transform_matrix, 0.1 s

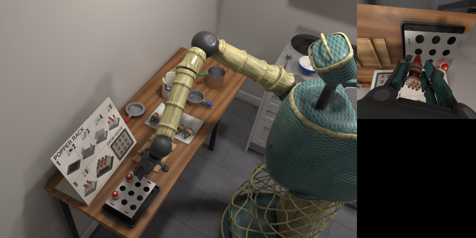R 783 143 165, 34 -12 -94, 66 73 15, 32. Base. Camera 716 1006 1464, -5 -67 -74, -100 1 6
matrix: -0.668 0.665 0.335 0.783 0.671 0.732 -0.115 0.143 -0.322 0.148 -0.935 0.165; gripper: 0.032
base: 0.000 0.000 0.000

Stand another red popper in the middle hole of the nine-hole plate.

matrix: -0.709 0.585 0.394 0.811 0.560 0.807 -0.191 0.185 -0.429 0.085 -0.899 0.164; gripper: 0.030
